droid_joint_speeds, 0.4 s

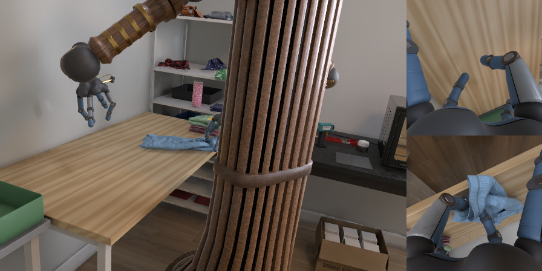R joints 91 48 -140 112 37 -46 -14, 430 -152 811, 23 41 -88, 44 77 47, 13, tips 0 -15 178, 143 0 160, 0 17 178, -145 0 158. L joints 92 53 -102 109 66 -95 81, 472 425 974, -13 -22 -97, -48 -84 26, 44, tips 0 32 179, 146 0 157, 0 -31 179, -145 0 159. Torso joints 557. Base. Camera -981 888 1427, 78 -54 -32, -54 -83 9

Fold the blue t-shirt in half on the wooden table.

[0.00, 0.00, 0.00, 0.00, 0.00, 0.00, 0.00, 1.00, 0.000, 0.035, -0.024, -0.032, 0.000, 0.024, 0.000, -0.047, -0.033, 0.024, 0.000, 0.019, 0.00, 0.00, 0.00, 0.00, 0.00, 0.00, 0.00, 0.77, 0.000, 0.000, 0.000, 0.000, 0.000, 0.000, 0.000, 0.000, 0.000, 0.000, 0.000, 0.000, 0.000, 0.000, 0.000, 0.000]
